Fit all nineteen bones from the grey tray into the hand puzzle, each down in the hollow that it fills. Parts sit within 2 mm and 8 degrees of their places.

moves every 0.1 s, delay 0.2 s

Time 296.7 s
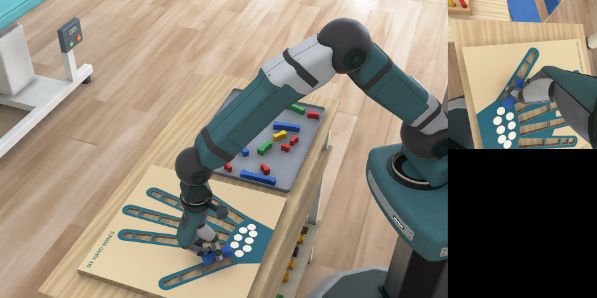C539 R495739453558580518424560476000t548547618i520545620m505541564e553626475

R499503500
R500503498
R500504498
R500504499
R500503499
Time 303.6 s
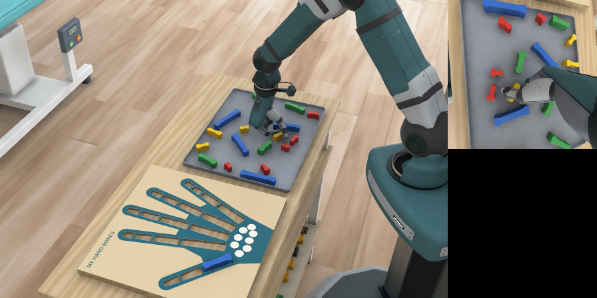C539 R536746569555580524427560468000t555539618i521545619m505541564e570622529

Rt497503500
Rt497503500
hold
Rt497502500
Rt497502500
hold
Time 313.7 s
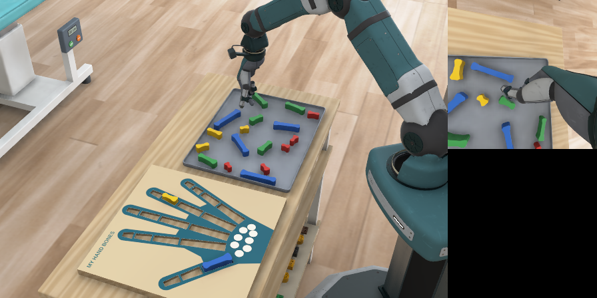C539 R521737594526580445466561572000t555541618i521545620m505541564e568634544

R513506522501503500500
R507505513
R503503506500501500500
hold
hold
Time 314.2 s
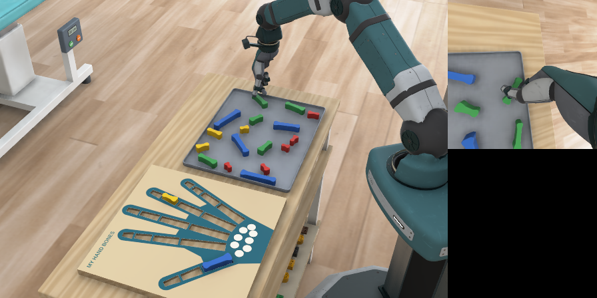C539 R529741610521580443472561575000t555541618i521545620m505541564e572641553

hold
hold
R500505499t500499500
R500510499
R500511500
R500509500t500499500
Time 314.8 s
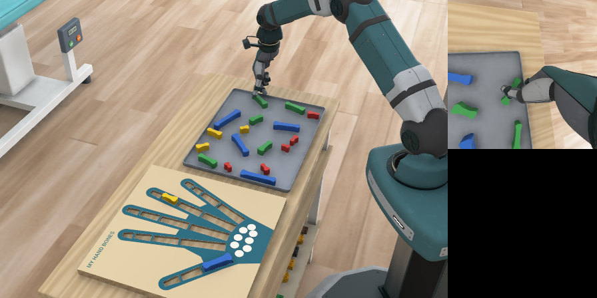C539 R530742610521580443473560575000t555541618i521545620m505541564e572641553

R500506500
R500504500
hold
hold
hold
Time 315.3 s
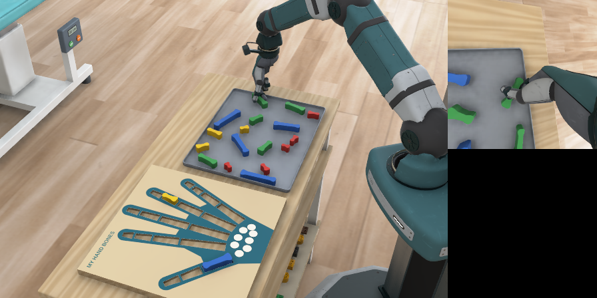C539 R530746610521580443473561575000t555540618i521545620m505541564e571644554

Rt497503501
hold
Rt497503500
Rt497502501
hold
Rt497501501
Rt497500501
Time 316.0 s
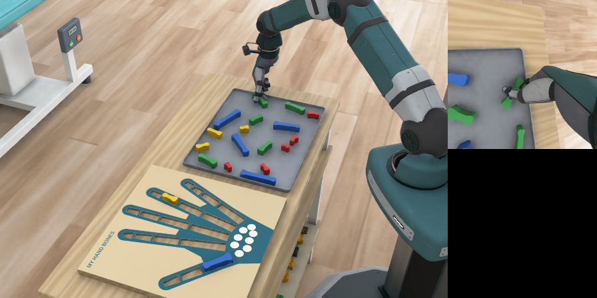C539 R530747610521580443473560575000t552543619i521545620m505541564e571644554

hold
Rt497501500
hold
Rt497502500i500501500
Rt497504500
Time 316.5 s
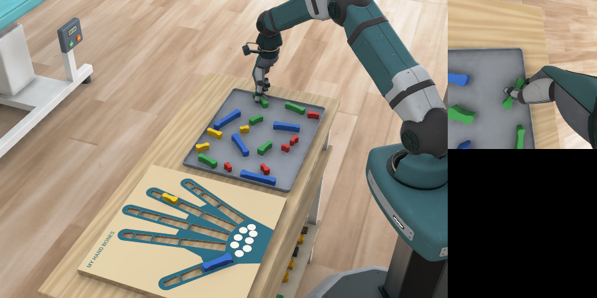C539 R530747610521580443473560575000t548544620i521545620m505541564e571644554

Rt497504499
hold
R500499500t498501500
R500495500
R500489500
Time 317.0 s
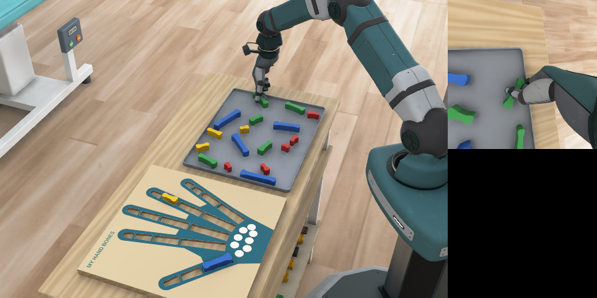C539 R530746610521580443472560575000t547545619i521546620m505541564e571643554

R500482500
R500479500
R500486499
hold
hold
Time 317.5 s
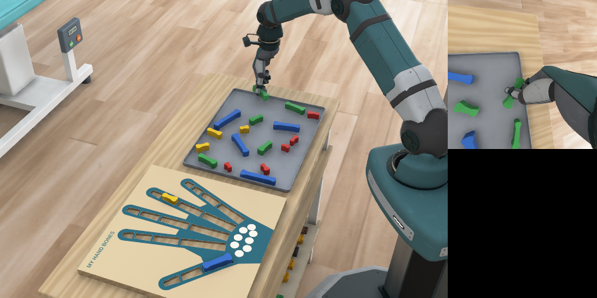C539 R530739610521580443472560575000t547545620i521546620m505541564e572640552

hold
R498494496500499500500
R495489490500498500500
R490492480500497500500
R486497470500495500500
R480500459500493500500
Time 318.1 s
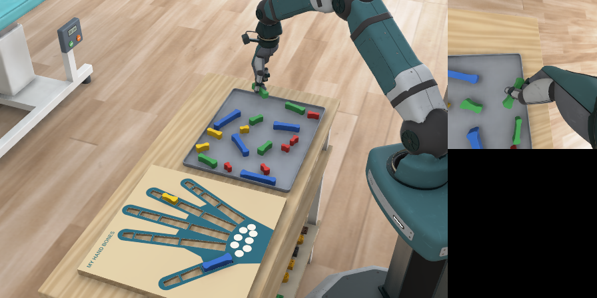C539 R529736608522580444471560574000t547545620i521546620m505541564e572638550

R476500451500493500500
R474500447500492500500
R474500447500492500500
R475499446500492500500
R475499446500492500500
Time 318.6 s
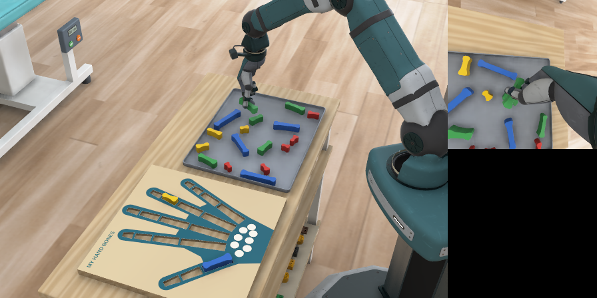C539 R518736585528580447462560570000t547545620i521546620m505541564e568629538

R474500447500492500500
R474500447499492499500
R474500447500492499500
R473500446500492500500
R474500446500492500500
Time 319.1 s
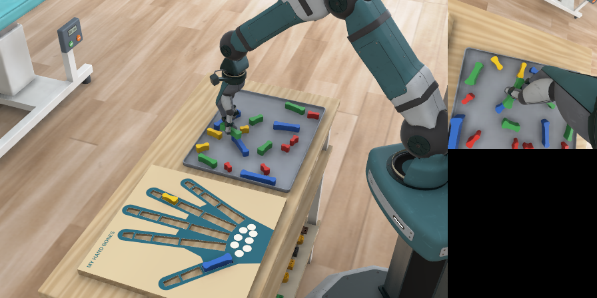C539 R505735556537580452452560563000t547545620i521546620m505541564e562624524

R474500447500492500500
R474500447500492500500
R474500446500492500500
R474500446500492500500
R474500447500492500500
